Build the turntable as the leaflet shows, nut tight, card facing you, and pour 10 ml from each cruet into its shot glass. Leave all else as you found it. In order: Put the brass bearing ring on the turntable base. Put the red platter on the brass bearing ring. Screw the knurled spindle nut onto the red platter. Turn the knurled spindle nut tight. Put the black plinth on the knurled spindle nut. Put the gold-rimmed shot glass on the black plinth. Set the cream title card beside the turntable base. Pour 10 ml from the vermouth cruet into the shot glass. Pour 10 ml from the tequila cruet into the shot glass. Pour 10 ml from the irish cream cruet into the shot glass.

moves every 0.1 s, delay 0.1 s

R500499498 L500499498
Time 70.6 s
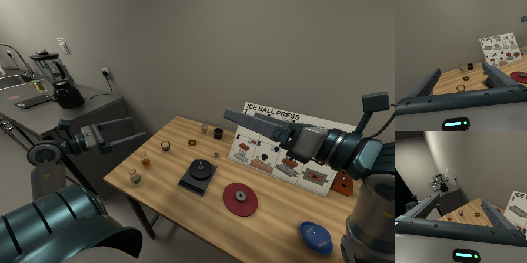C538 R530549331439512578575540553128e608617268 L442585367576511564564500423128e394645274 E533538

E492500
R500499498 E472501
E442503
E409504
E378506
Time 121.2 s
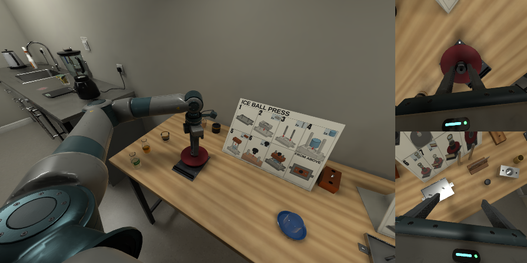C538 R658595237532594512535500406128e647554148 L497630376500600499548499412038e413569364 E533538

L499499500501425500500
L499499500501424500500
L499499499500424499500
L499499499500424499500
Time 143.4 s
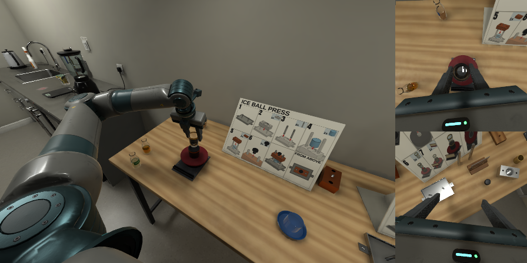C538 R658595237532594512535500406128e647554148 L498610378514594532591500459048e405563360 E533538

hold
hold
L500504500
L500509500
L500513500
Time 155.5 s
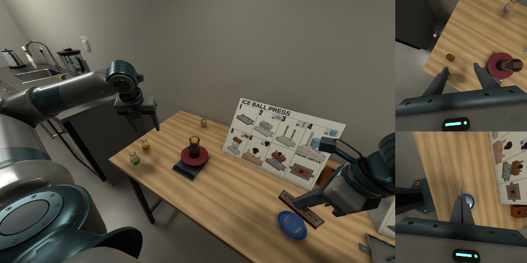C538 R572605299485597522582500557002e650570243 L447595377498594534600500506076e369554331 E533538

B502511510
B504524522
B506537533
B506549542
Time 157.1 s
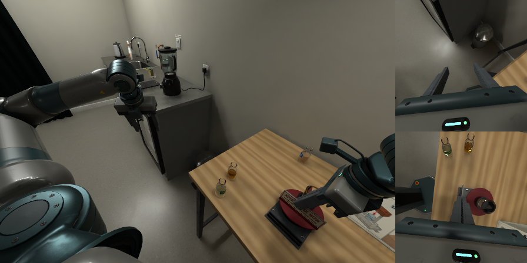C538 R573605298486597521582500557002e651570241 L448596376498594534600500506076e371553331 E533538

L500498499500500500500
hold
hold
L499500499
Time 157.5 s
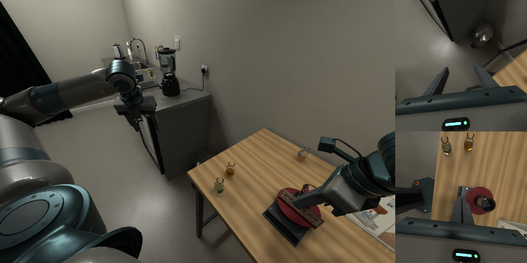C538 R572605299485597522582500557002e650570243 L447595377498594534600500506076e369554331 E533538

hold
hold
R500508498
R500518499
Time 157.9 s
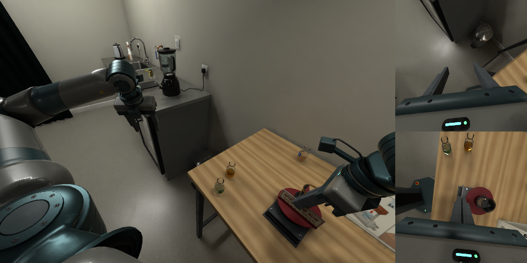C538 R572605299485597522582500557002e650570243 L447595377498594534600500506076e369554331 E533538

R499531499
R501539499
R501544498
R501544498500499500500
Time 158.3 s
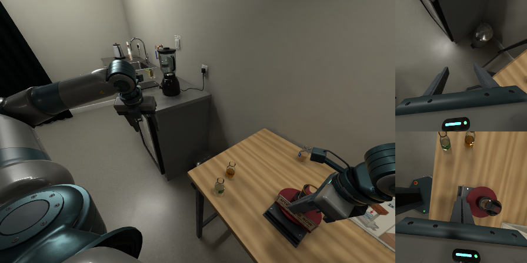C538 R572617299485597521582500557002e649578240 L447595377498594534600500506076e369554331 E533538

R500538498
R500530498
R500519498
hold
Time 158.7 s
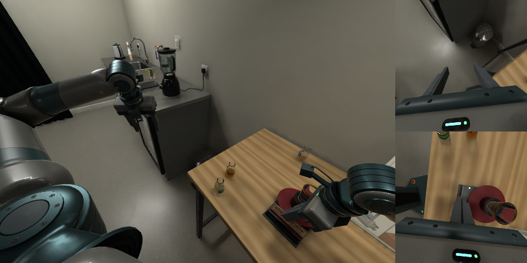C538 R572628299485597521582500558002e648586237 L447595377498594534600500506076e369553331 E533538

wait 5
R501499499
hold
hold
hold
R499504500
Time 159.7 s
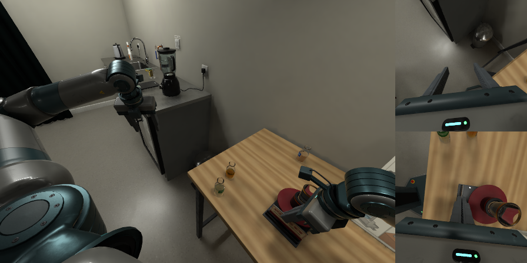C538 R573629299485597521582500557002e649587237 L447595377498594534600500506076e369553331 E533538

R498509500
R498513500
R499514500501500500500
R500513499
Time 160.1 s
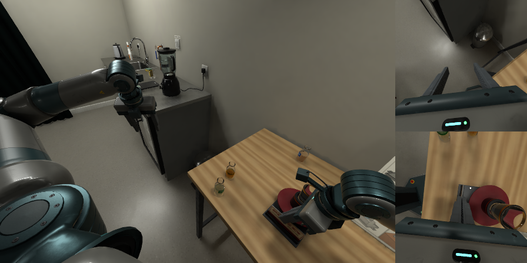C538 R572632300485597521582500558002e648588237 L447595377498594534600500506076e369554331 E533538

R500512498
R501508498
R500504499
hold
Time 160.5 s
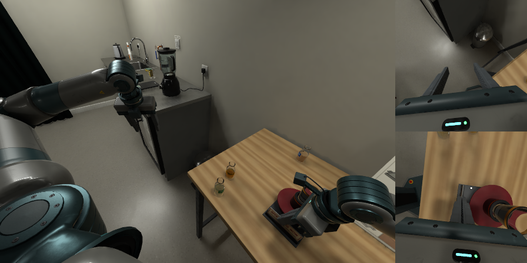C538 R572635300485596522582500558002e648591235 L447595377498594534600500506076e369554331 E533538

R500502499
hold
hold
R500502499500500500515
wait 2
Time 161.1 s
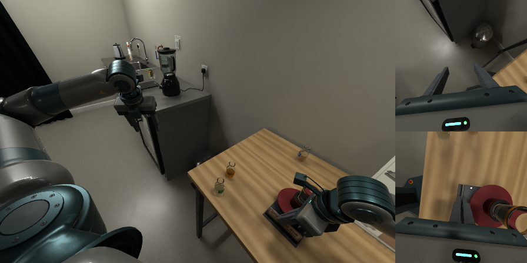C538 R572636300485596522582500558017e648591235 L447595377498594534600500506076e369554331 E533538

L500498499
hold
hold
hold
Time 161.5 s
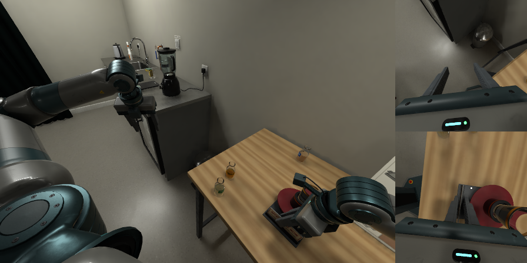C538 R572636300485596522582500558017e648591235 L447595377498594534600500506076e369553331 E533538

hold
E496502
E477508
E445517
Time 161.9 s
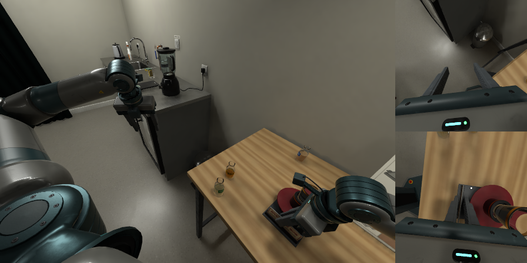C538 R571636301485596521581500559017e647591238 L444595376497594534600500508076e367553329 E532538

E411528
E386535
E379538
E390534
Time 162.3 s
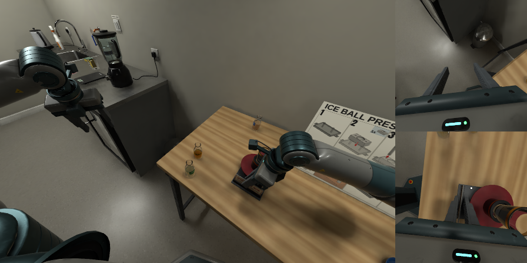C546 R536633324477596514551500586017e632588297 L390593343484594530589500546076e338551269 E509545

E420525
hold
hold
hold
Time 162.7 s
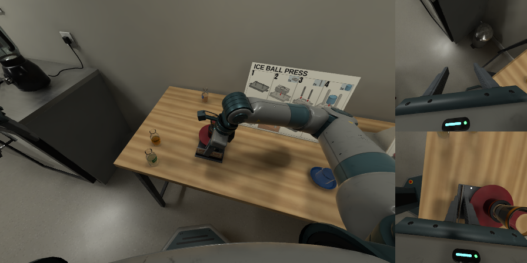C550 R510631331475596507526500596017e609587330 L364591311477594525573500568076e334549226 E493550

hold
hold
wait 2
R501487499
R500473499500500500503
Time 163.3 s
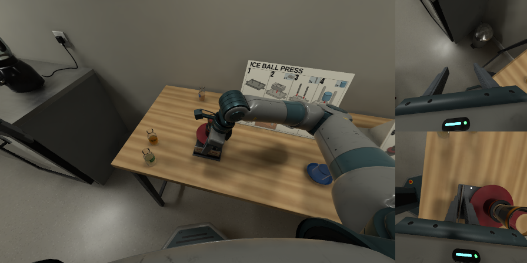C551 R509631331475596507525500597017e608587331 L363591309476594525572500569076e334549224 E493550

R496454499500501500500
R487445498500503500513e478465522
R464452495500507501500e454469529
R441467492501510502513
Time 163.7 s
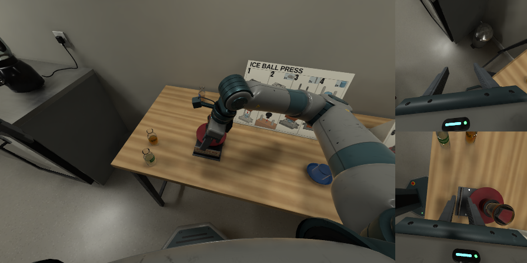C550 R505616331474596508528500596033e601577338 L363591309476594525572500569076e334549224 E493550

R424481489501513503500
R417487489501515503513
R415489488501515504500e409483518
R416489488502515504510e411476512
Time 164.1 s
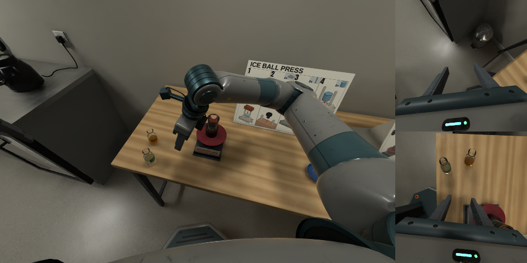C551 R479610328474596512543500590059e573573346 L363591309476594524572500569076e334549224 E493550

R421490489502514504500e416476505
R428492490502513504503
R445500492501510503500
R463508494501507503500
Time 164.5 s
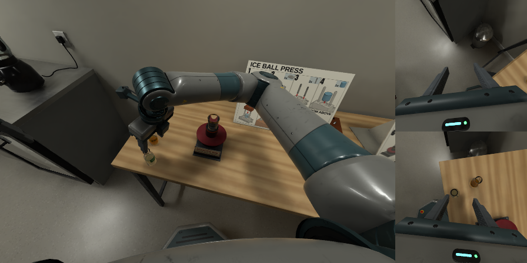C550 R455608325473595518555500583072e548567347 L364591309476594525572500569076e334549224 E493550

R481510497501504502500
hold
hold
hold
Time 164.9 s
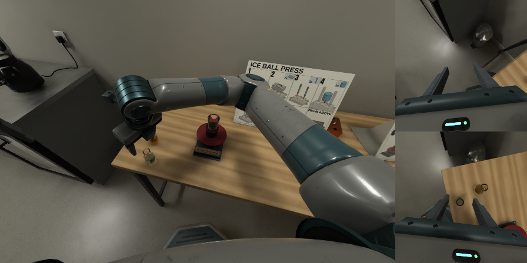C551 R450611325472594520558500581072e543569346 L364591309476594525572500569076e334549224 E493550

hold
R501511499
R501523499
R502535499
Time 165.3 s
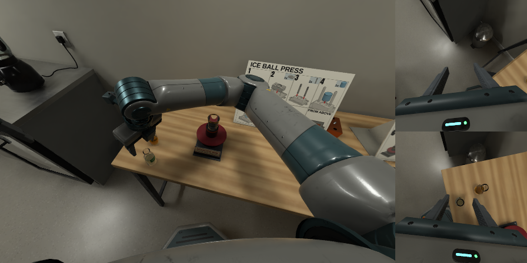C550 R450614325472594520558500581072e543571346 L364591309476594525572500569076e334549224 E493550

R502541499
R502542499
R502541499
R502535498
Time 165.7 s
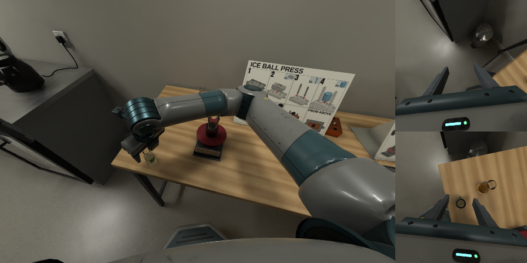C551 R450627324472594520558500581072e545580344 L364591309476594525572500569076e334549224 E493550

R501527498
R501516498
hold
R501502499
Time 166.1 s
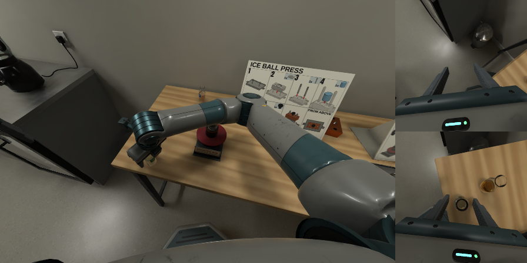C551 R450634324472594520558500581072e546584343 L364591309476594525572500569076e334549224 E493550

hold
R501499499501500500460
R501499499501500500460
R501499499500500500460
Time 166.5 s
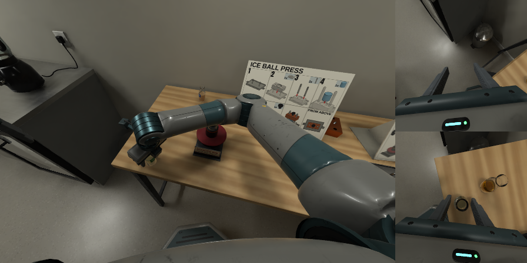C551 R450635324472594520558500581045e546584343 L364591309476594525572500569076e334549224 E493550

R501499499500500500490
R501499499500500500490
R501499499500500500490
hold
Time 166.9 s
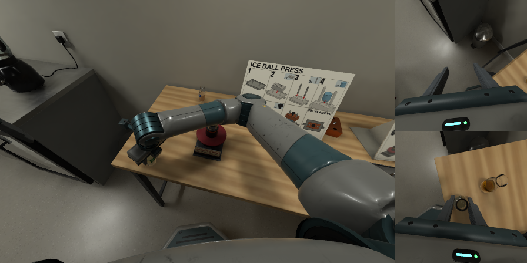C551 R450635324472594520558500581039e546584343 L364591309476594525572500569076e334549224 E493550

hold
hold
hold
R501487499
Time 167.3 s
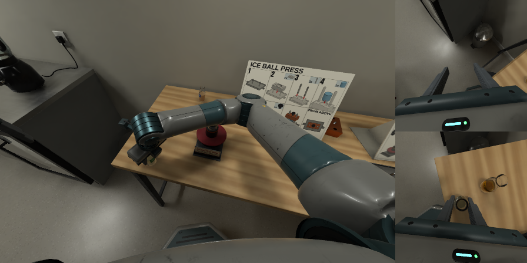C551 R450635324472594520558500581039e546584343 L364591309476594525572500569076e334549224 E493550

R501473499
R503455500499502500500
R508446501497505500500
R519453505491514500500
